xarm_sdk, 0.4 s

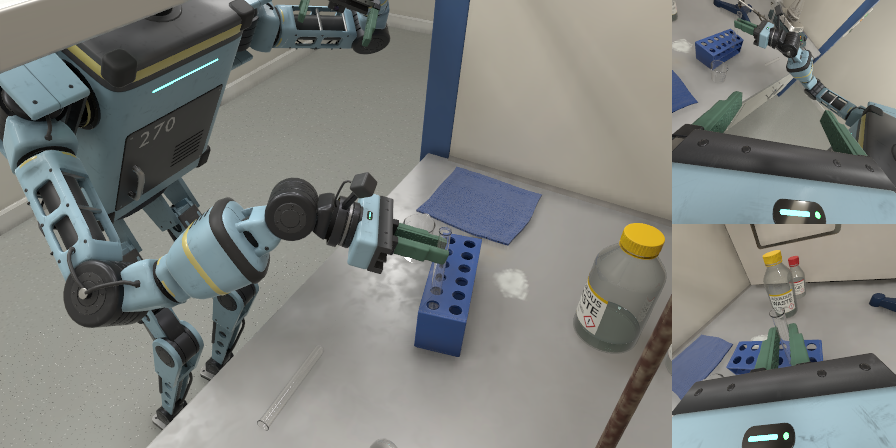R 726 -117 152, 86 43 -28, 45 -89 0, 15. L 390 154 321, 32 -84 -44, -79 -49 36, 110. Camera 931 -702 672, -42 66 -62, 85 53 -1
right.set_servo_cartesian([726.3, -116.8, 152.0, -179.3, -73.8, 26.1])
right.set_gripper_position(114)
left.set_servo_cartesian([389.8, 154.4, 320.6, 140.4, -55.6, -24.0])
left.set_gripper_position(850)

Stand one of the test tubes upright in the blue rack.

right.set_servo_cartesian([726.3, -117.0, 123.3, -179.4, -73.8, 26.1])
right.set_gripper_position(0)
